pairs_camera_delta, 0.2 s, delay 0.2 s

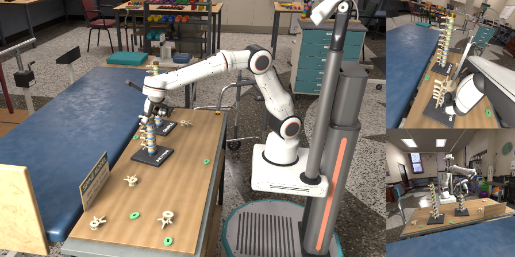R -191 -40 1543, -33 73 60, 39 -47 79, 29, tips 24 31 155, 23 100 156, 9 62 93, -15 60 83, -31 58 75. Base. Camera 903, 0 -88 -48

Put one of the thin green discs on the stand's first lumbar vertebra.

position x=+20 y=-28 z=-18 rotation rx=-2.1 ry=-4.1 rz=-9.4 grip=-6 thumb thumb_x=-1 thumb_y=+5 thumb_z=+0 index index_x=+0 index_y=-2 index_z=+0 middle middle_x=+0 middle_y=-1 middle_z=+12 ring ring_x=+1 ring_y=-2 ring_z=+11 little little_x=+1 little_y=-2 little_z=+10 | base forward=+0 left=+0 turn_left=+0.0
